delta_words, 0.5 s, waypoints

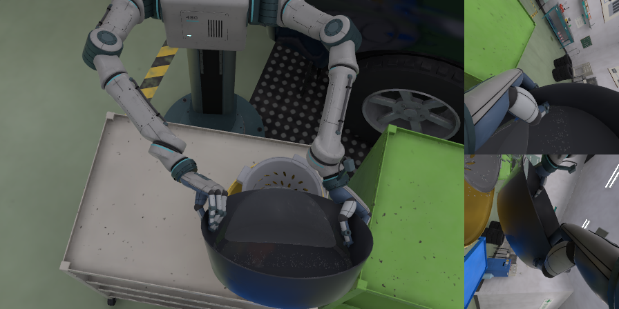R -18 1146 307, 6 30 -95, 92 -38 -6, 0, tips 15 35 122, 22 49 119, 5 49 123, -13 53 119, -27 60 107. L 311 1160 275, -20 6 -98, -87 -47 15, 0, tips 16 -37 119, 21 -50 120, 4 -51 124, -11 -50 119, -28 -50 106. Camera 2352, 2 92 39, 100 -2 0

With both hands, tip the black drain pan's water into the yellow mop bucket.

R right 3 up 7 away 4 tipnear 2 tipright 1t505544471i498483492m501486492r502493497l500500500 L left 5 up 8 away 3 tipnear 3 cw 1 tipleft 1t503472486i498522488m503528479r501512494l500500500
